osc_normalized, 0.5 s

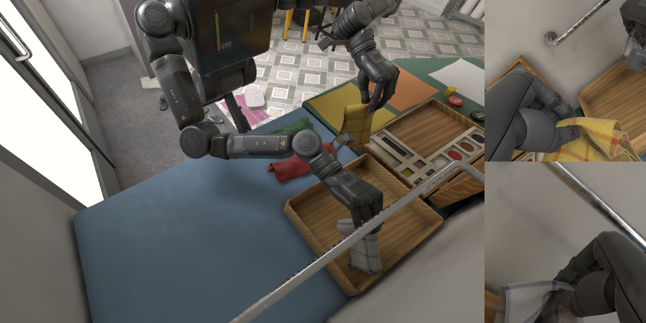R 715 -42 164, 73 -1 -69, 69 0 73, 0, tips 15 37 125, 21 51 126, 3 49 126, -13 47 121, -27 49 109. L 493 168 232, 38 -4 -93, -92 10 -38, 0, tips 16 -38 126, 22 -53 126, 3 -50 127, -13 -47 122, -28 -49 109. Base. Camera 719 -367 663, -50 29 -82, 53 85 -2

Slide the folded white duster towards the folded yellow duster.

[0.000, 0.000, 0.000, 0.000, 0.000, 0.000, 1.00, 0.000, 0.000, 0.000, 0.000, 0.000, 0.000, 0.000, 0.000, 0.000, 0.000, 0.000, 0.000, 0.000, 0.000, 0.000, 0.000, 0.000, 0.000, 0.000, 0.000, 0.000, 1.00, 0.000, 0.000, 0.000, 0.000, 0.000, 0.000, 0.000, 0.000, 0.000, 0.000, 0.000, 0.000, 0.000, 0.000, 0.000, 0.000, 0.000, 0.000]
